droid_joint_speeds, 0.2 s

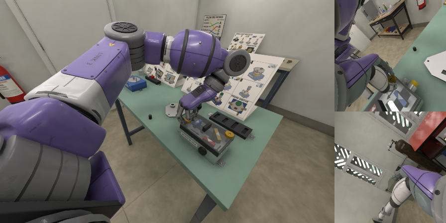R joints 51 118 30 134 -120 74 -6, 454 -298 496, 96 28 5, 28 -95 -11, 96, tips 15 -12 123, 21 106 124, 4 106 125, -13 107 122. L joints 146 44 -114 95 120 -114 -155, 438 259 91, 0 -1 -100, 92 -40 0, 22, tips 17 -28 125, 24 -65 126, 7 -65 125, -10 -42 56. Torso joints 330. Base. Head 49 37. Camera 169 66 374, 52 60 -61, 76 -65 0

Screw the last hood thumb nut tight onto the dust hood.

[0.00, 0.01, 0.00, 0.00, 0.00, 0.00, 0.01, 0.00, 0.000, 0.000, 0.000, 0.000, 0.000, 0.000, 0.000, 0.000, 0.000, 0.000, 0.000, 0.000, 0.03, 0.11, -0.10, -0.25, 0.43, 0.20, 0.73, 0.71, -0.003, 0.021, 0.003, 0.000, -0.019, 0.002, 0.000, -0.016, 0.002, 0.000, 0.006, 0.007, 0.000, 0.000, 0.000, 0.00, 0.00, 0.00]
